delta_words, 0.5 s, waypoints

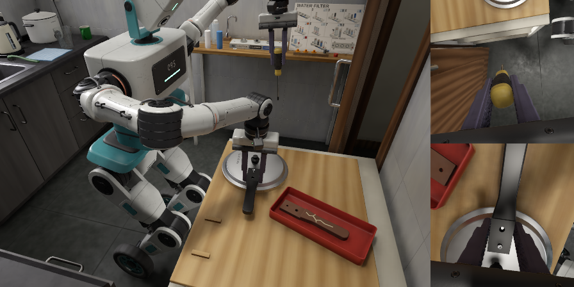R 104 632 676, 0 100 0, -98 0 20, 39. L 224 392 1044, 8 99 -12, -96 11 26, 29. Base. Camera 686, -2 59 81, 100 3 0

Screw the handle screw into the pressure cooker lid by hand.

R up 3 tipaway 0 open 15 L right 0 close 28 B500500500
